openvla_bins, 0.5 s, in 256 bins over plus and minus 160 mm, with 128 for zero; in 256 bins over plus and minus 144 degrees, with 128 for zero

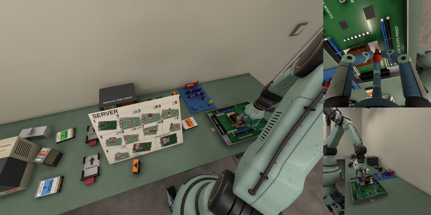R 491 85 722, 0 62 79, -50 68 -53, 20, tips 0 -18 146, 16 9 146, -16 8 146. Base. Camera 695, 0 -61 -79

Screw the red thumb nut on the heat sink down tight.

128 128 128 128 95 85 52 128 122 129 135 131 130 121 133 130 128 128 128
